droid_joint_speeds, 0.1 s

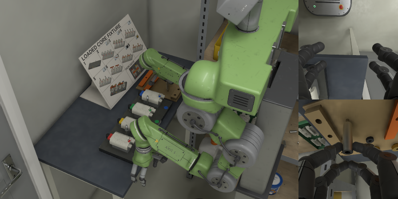R joints 5 -15 49 68 96 133 133, 429 -366 82, -15 -55 -82, 97 -26 0, 12, tips 19 -15 146, 18 14 147, -18 6 146, -18 -6 146. L joints 0 -57 58 109 55 -141 -34, 276 197 103, -1 0 -100, 0 100 0, 80, tips 19 48 146, 18 -48 146, -18 -48 146, -18 48 147. Torso joints 826. Base. Camera -150 957 1355, 33 -63 -70, -89 -45 -2

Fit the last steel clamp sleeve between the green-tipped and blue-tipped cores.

[-0.01, -0.11, 0.31, 0.01, -0.26, 0.32, -0.34, 1.00, 0.000, 0.000, 0.000, 0.000, 0.000, 0.000, 0.000, 0.000, 0.000, 0.000, 0.000, 0.000, 0.00, 0.00, 0.00, 0.00, 0.00, 0.00, 0.00, 0.36, 0.000, 0.000, 0.000, 0.000, 0.000, 0.000, 0.000, 0.000, 0.000, 0.000, 0.000, 0.000, 0.000, 0.000, 0.000, 0.00]
